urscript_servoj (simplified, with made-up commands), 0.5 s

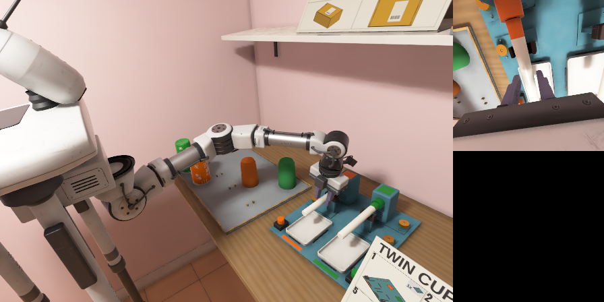R joints -11 98 95 68 -95 -97 118, 820 -214 902, -2 16 -99, 10 -98 -16, 31. Torso joints 597. Base. Camera 271 -697 1508, 37 80 -48, 86 -48 -15
servoj([-0.1920, 1.7108, 1.6516, 1.1892, -1.6610, -1.6898, 2.0574])
rq_move(182)
set_torso([0.597])
set_base([0.000, 0.000, 0.0000])

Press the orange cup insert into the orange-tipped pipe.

servoj([-0.2878, 1.7931, 1.5691, 1.2087, -1.7819, -1.7577, 2.0224])
set_base([0.000, 0.000, 0.0001])
